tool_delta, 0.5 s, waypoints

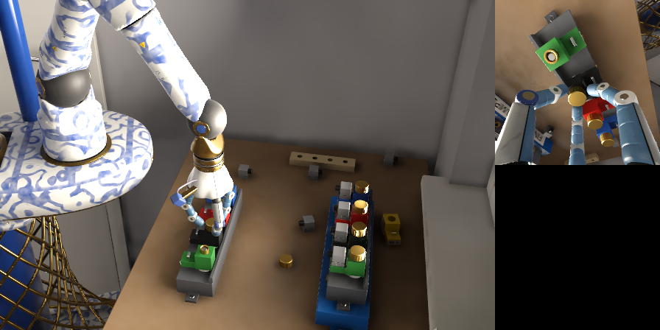R -75 838 978, 1 100 0, -34 0 94, 35, tips 0 -25 146, 22 13 146, -22 12 146. Base. Camera 1758, 0 58 82, 100 0 0

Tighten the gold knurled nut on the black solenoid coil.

R501499500500500389500t500500500i500499500m500500500 B500500500
